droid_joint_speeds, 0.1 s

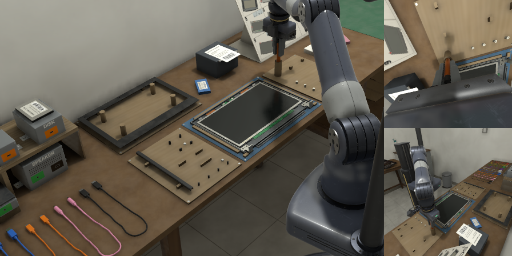R joints 43 59 39 -1 82 56, 518 -428 904, -1 -1 -100, -99 16 0, 13. Torso joints 440. Camera -263 1010 1816, 51 -61 -60, -80 -60 -7

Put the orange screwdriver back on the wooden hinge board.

[-0.01, 0.04, 0.08, 0.00, -0.12, 0.01, 1.00, 0.000]
